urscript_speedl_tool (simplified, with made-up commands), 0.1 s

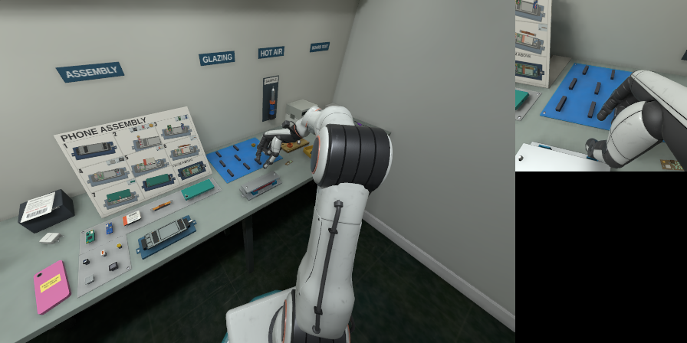R 22 506 664, -43 86 -27, -49 3 87, 23, tips 22 35 176, 22 97 178, 9 62 105, -14 57 94, -30 55 84. Camera 581, 0 65 76, 100 0 0

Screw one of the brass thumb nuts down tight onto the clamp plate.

speedl(in_tool([-0.092, 0.207, -0.051, -0.09, -0.32, 0.22]), a=5)
rq_move(218)
set_thumb([0.001, 0.024, 0.000])
set_index([0.000, 0.000, 0.000])
set_middle([0.000, 0.000, 0.000])
set_ring([0.000, 0.000, 0.000])
set_little([0.000, 0.000, 0.000])
